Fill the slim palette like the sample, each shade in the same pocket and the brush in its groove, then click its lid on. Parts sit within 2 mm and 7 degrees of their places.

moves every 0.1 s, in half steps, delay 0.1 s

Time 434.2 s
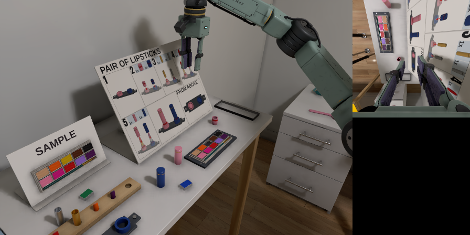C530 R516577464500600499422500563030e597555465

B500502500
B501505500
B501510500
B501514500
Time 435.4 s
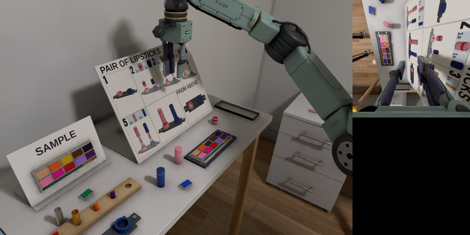C530 R500577447500600500422500563030e583555449

B503541500
B503544500
B503545500
B503546500
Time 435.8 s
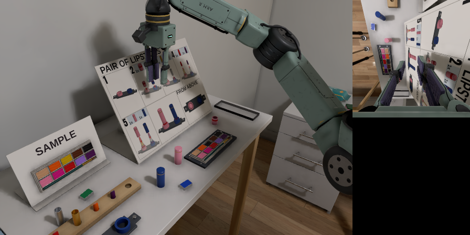C530 R488577434500600500422500563030e571555437

B503546500
B503547500
B503546500
B503545500
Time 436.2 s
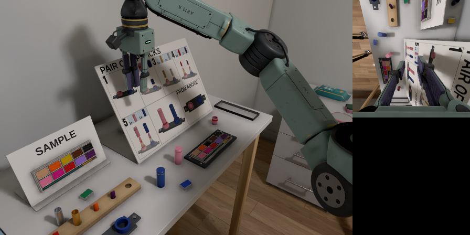C530 R475577420500600500423500563030e558555423

B504543500
B503543500
B503541500
B503538500
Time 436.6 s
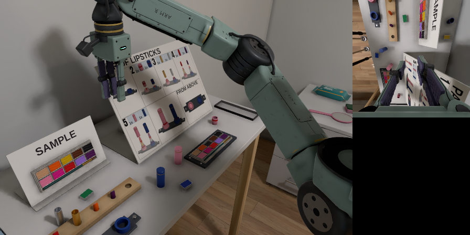C530 R462577407500600500422500563030e545555409

B503536500
B502534500
B502530500
B502527500
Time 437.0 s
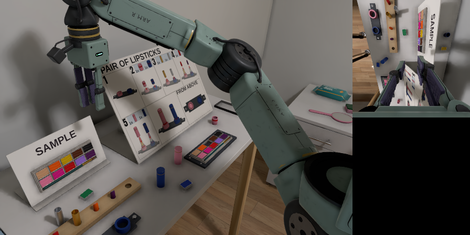C530 R452577396500600500422500563030e535555398

B502523500
B501520500
B501516500
B501511500
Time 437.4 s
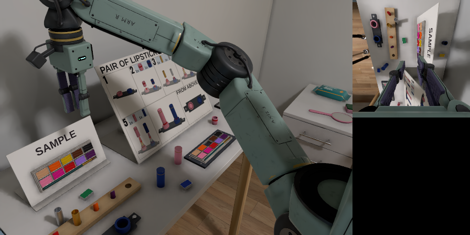C530 R445577389500600500422500563030e528555391

B500507500
R500500502
hold
hold
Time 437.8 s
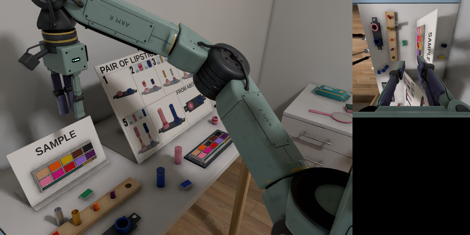C530 R444577387500600500423500563030e525555388

hold
hold
hold
hold
R493494509
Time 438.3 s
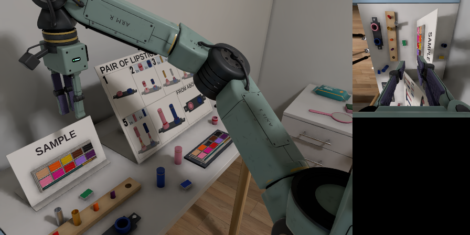C530 R444577388500600500422500563030e525555388

R486492522502500502504
R471512546502500504500
R457536567504500504506
R449550578504500504500
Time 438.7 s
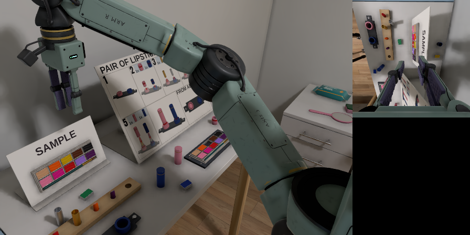C530 R438579396498600501422498563037e520557387

R447552581505500506504
R447550581505500507500
R447552581507500507503
R448556576507502505500
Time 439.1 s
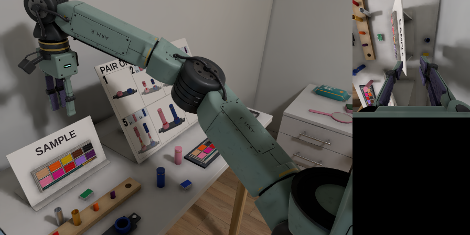C530 R429588410495600503423494563041e513561385

R452564572507502505500
R464580552
R476596535
R484602520
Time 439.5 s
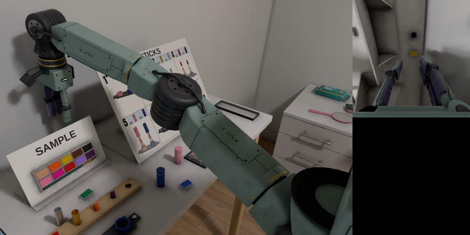C530 R420603423493600506423491564043e501568380

R489598511
R493578505
R496552502
R498528500
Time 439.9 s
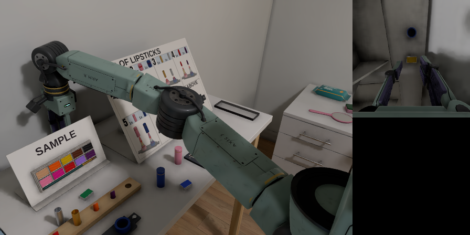C530 R418621425493600506423490564043e503578385

R498514502
hold
R500500500
hold
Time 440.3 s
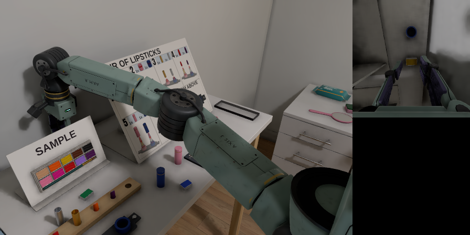C530 R418624425492600506423490564043e504580386

hold
R500510500
R498520502502498502495
R498524502
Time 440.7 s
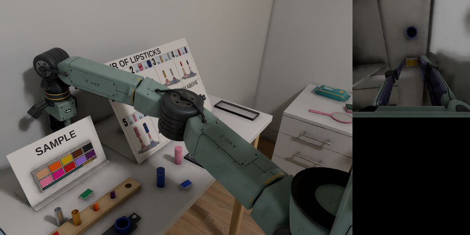C530 R418625425492599506423490563043e504580386

R498516502
R500508500
hold
hold
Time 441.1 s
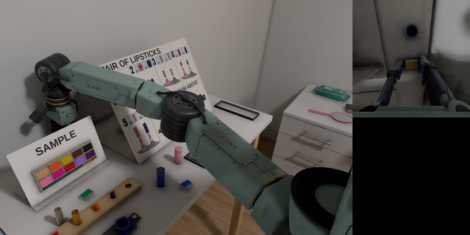C530 R417628426491599507423489563038e505582388

R500500500500500500489
hold
hold
hold
hold
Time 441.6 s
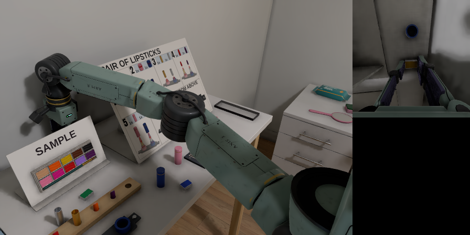C530 R417628426491599507423489563030e505582388

hold
R502476498498500500496
R505448493498496500500
R513416486498488498500
R518398482498482498500
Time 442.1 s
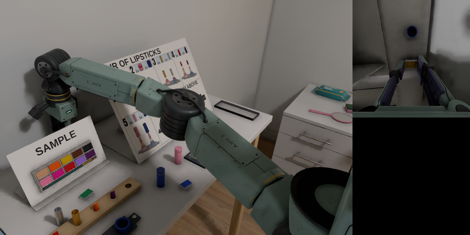C530 R418623425491599506422489562030e505580387

R526390477496474496500
R535392472496468496500
R545400469496464496500
R559412467495462494500
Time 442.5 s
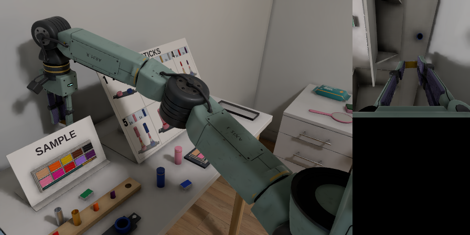C530 R423602420492600503413492548030e507569384

R577430467495462494500
R593446467495462494500
R605468472495464494500
R614486473497466494500
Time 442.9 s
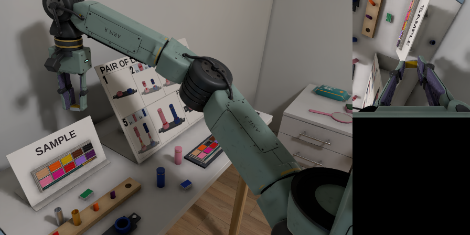C530 R438586414495600499403495523030e520561389

R617506481495468494500
R613518489494468497500
R613528501492466501500e620516525
R612536507491464505500e623522518
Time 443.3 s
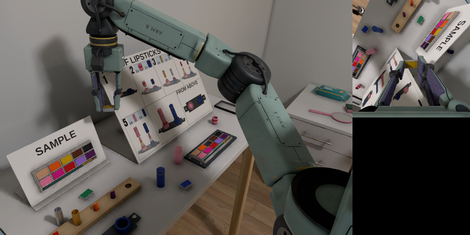C530 R464586410497600496400497496030e550563398

R610542516491464507500e624524508
R605548522491462509500e617530501
R604550528493462509500e614524491
R602552533495462509500e607526486
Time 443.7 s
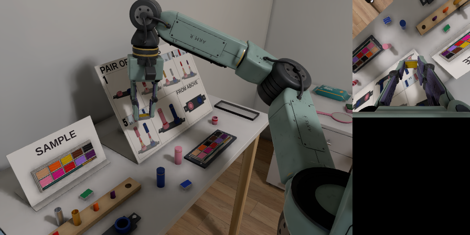C530 R483593413494599491404492473030e569567400

R601552535499462508500e598520479
R599554535503460506500e590518474
R596554533508462499500e578524475
R596554533512464497500e572532476
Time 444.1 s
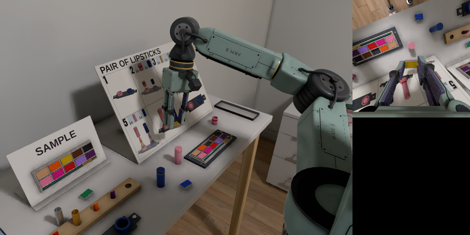C530 R505604420491599488416486448030e590572396

R597558535515464492500
R588560532515468490500
R565554523513476492500
R540540514509484495500
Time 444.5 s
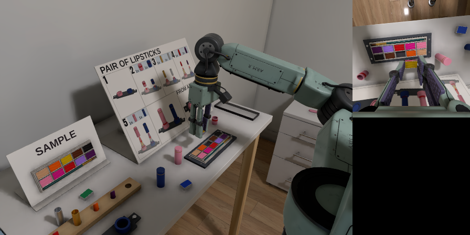C530 R524617427497600496431495427030e604579391

R519524506
R504512502502498498500
R500506500
R500502500
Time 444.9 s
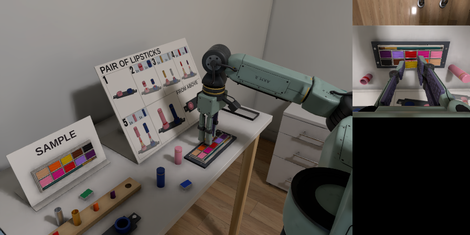C530 R529623429500600500437500422030e608582389

hold
hold
hold
R498508502
R498518502
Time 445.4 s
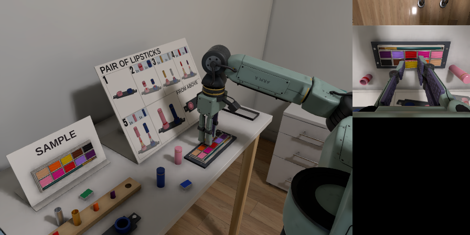C530 R530623429500600500437500423030e608582389

R498520500
R500514500500500500510
R500506500500500500505
hold
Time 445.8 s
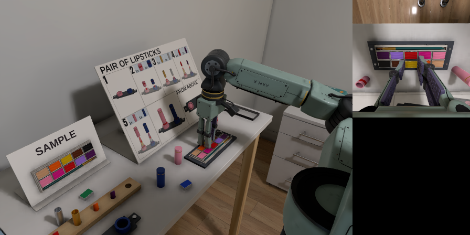C530 R529626429500600500437500423032e608583389

R500504500
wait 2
R500486500500508500500
R500466500500518500500
R500452500500528500500
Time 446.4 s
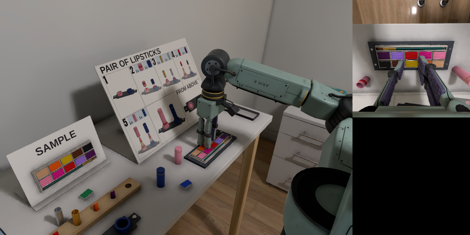C530 R529625429500600500435500424035e608583389

R500450502500534500500
R503458506500538500500
R507466511500538500503
R510474517500538500500
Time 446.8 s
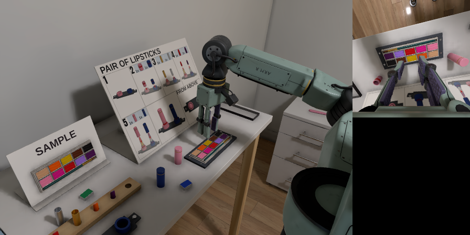C530 R530616430500600500419500441035e607577388

R512480521500538500504
R515486524500540500500
R517492526500538500500
R518496530500538500500
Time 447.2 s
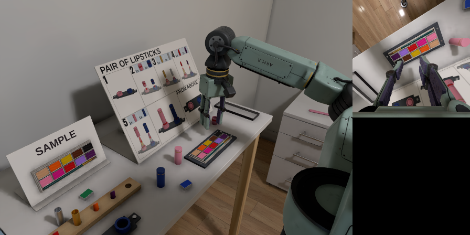C530 R532611434500600500406500466040e606573387

R520500532500538500504
R520502532500538500500
R520502532500538500503
R518500532502540498500
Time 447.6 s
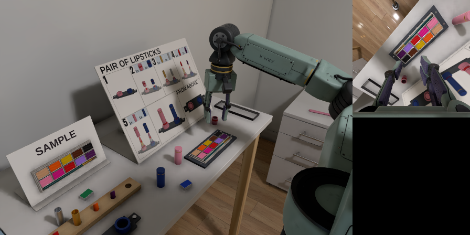C530 R536611440500600499400500493044e606572387

R520500532502540498500
R520500532500540500500
R522502532500538500504
R520502534500538500500
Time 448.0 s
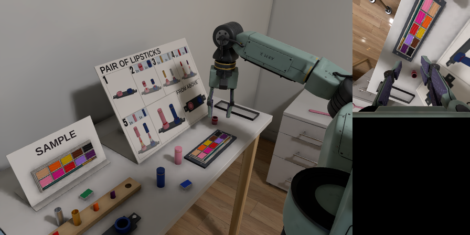C530 R540611448500600499403500525047e604571388

R520500534502540500503
R520500532502538500500
R520500532502538500500
R518500532500540500500
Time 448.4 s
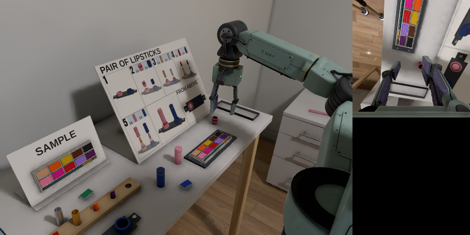C530 R544611454500600500412500548052e603570388

R518500532500540500505
R520502532500538500500
R520500532502538500504
R520500534502540500500
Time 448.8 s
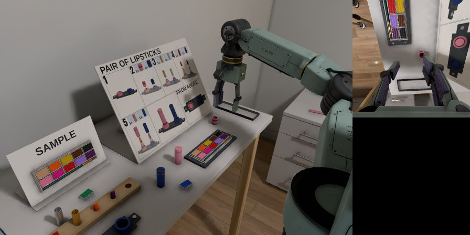C530 R548611461500600499429500570057e600570390

R520500534500540500500
R520502532500538500500
R520502532500538500504
R520500532502538498500
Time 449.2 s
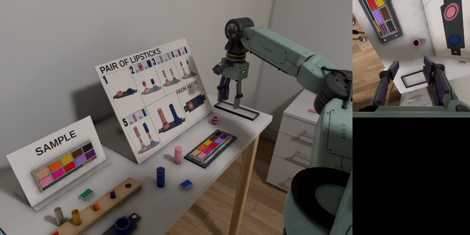C530 R552611468500600499452500588059e597570392

R520500534502540498503
R520500532502540500500
R520500532500540500500
R520500532500538500500
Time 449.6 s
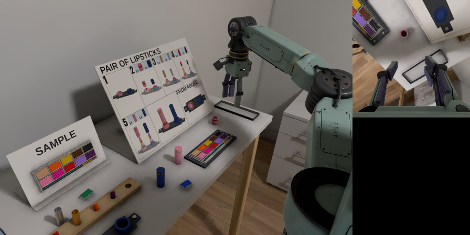C530 R556611475500600500479500598065e592570394

R518502532500538500504
R520502532502538500500
R520504532502538500503
R517506528500538498500
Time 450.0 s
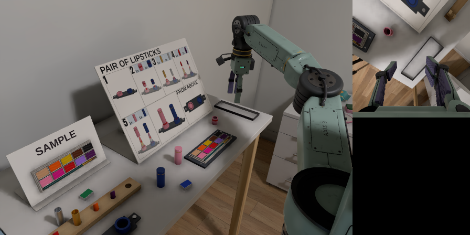C530 R561611482500600500511500599070e583571398

R515510526500538498500
R513516523502538500500
R512524521502538500500
R510532515500538500500
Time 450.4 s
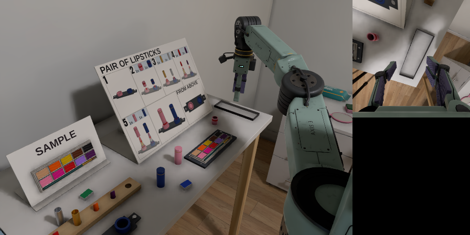C530 R563614487500600500534500594071e577573400

R505538509500538498500
R503542506502534498500
R502538502502526500500
R500526500500514502500
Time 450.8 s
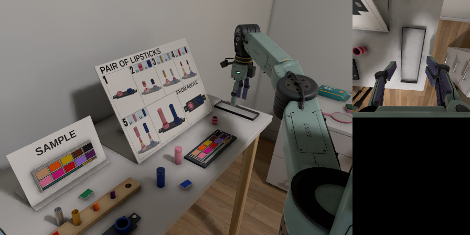C530 R565622489501600500559500580071e578578401

R500514500500506500500
hold
hold
hold
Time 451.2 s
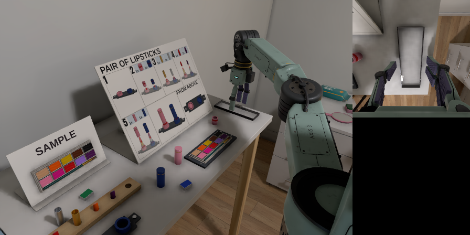C530 R565625489500600500563500577071e579578401

R500510498500500502500
R498520498500500502496
R500524498
R500518500
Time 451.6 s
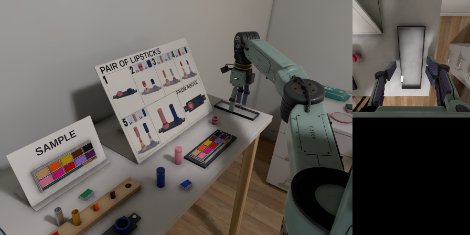C530 R565627489500600500563500577071e581579401

hold
hold
R498500500500500500489
hold
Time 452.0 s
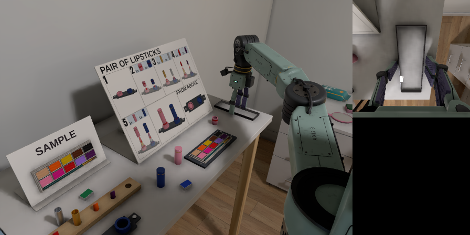C530 R565629489500600500563500577067e582580401

R500500500
hold
hold
R500500500500500500497
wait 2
R500476498500506500500
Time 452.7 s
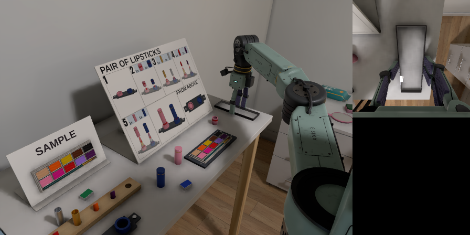C530 R565629489500600500563500577059e582580401

R498452496500514500500
R493436489500526500500
R490436481500534500500
R484448470498538500500
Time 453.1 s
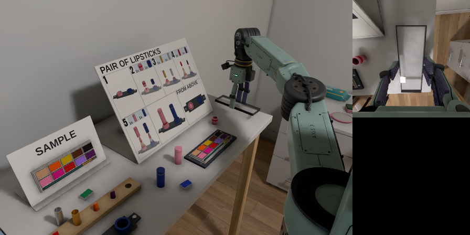C530 R564621488500600500571500571059e580576400

R479462460498538500500
R476478452500540500500
R471486443500540500500e557470467
R469498439498538500500e549474468
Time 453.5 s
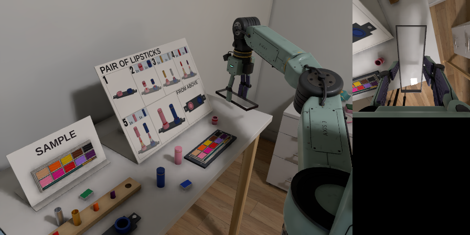C530 R560612480500600500588500548059e588570396

R464504436498538500500
R464508434498540500500
R466508433500540502500
R464508432500540502500e538500478
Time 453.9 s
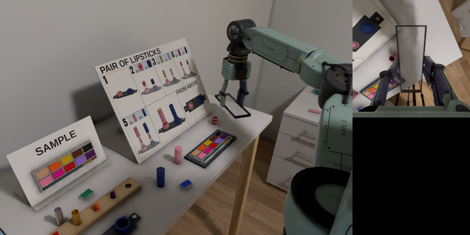C530 R553613467501600500598499522059e598565389

R464506432498540502500e532506482
R464508434498540500500e524498483
R464506436498540500500e520500486
R464506434498540500500e521510490
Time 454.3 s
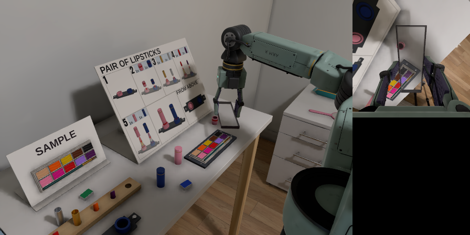C530 R545614451501600501599500490059e606564384

R464508434498538502500e519504488
R464508434498540500500e515500488
R464508434498540500500e512510497
R465514438500540500500e510512499
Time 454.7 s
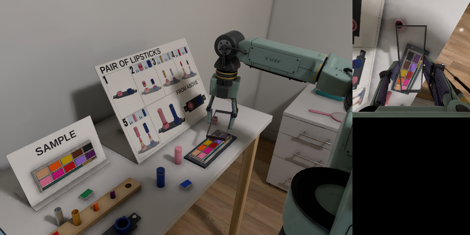C530 R538616437500600500593500462059e609565382

R470522445500538500500
R480530464498532500500
R490534481498524500500
R497528494498514502500
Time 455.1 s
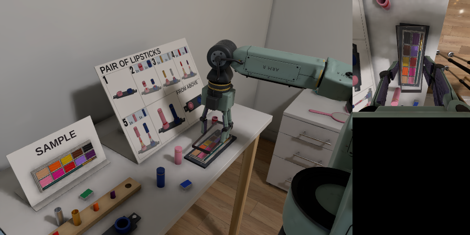C530 R533620427501600500582500442059e610565381

R500514498
R500504500
hold
hold
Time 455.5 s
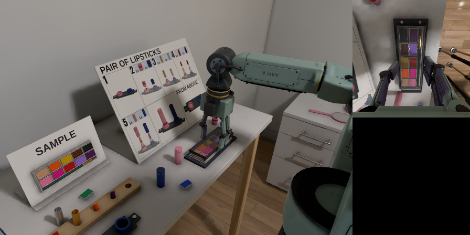C530 R533624427500600500578500437059e611566381

R500500500
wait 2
R498506504495500494500
R497510506491500491500
R495512507491500493500
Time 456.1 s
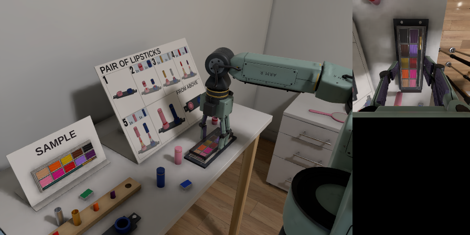C530 R532625427503600496578496437059e608566383

R498508502
R500506498
R497502494
R498502496502500500500
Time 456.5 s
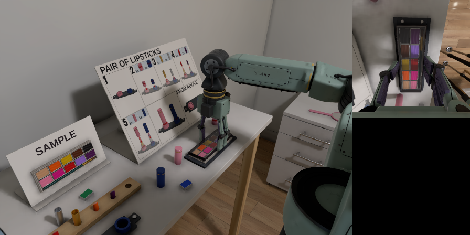C530 R532626428504600495578494437059e607566384

R498502496504500498500
R499502494
R502502496
R504504496503500506500
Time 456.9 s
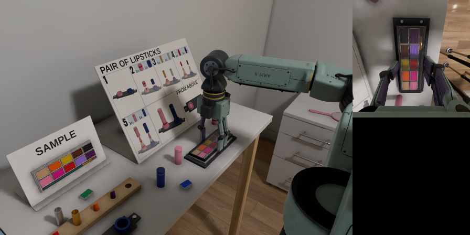C530 R532626427505600497578494437059e607566384

R504506496507500509500
R500506498505500507500
R498504498500500504505
hold
